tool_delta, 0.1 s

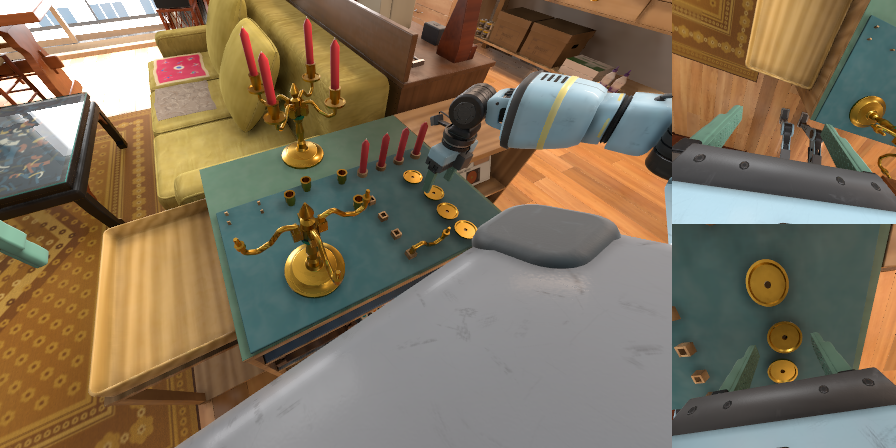R 275 470 483, 0 100 0, 84 0 55, 73. L -370 227 94, 0 100 0, 85 0 53, 110. Base. Head -32 54. Camera 533, 0 81 59, 100 0 0

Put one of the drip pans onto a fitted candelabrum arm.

R500500508500500500500 L500500500 B500500500
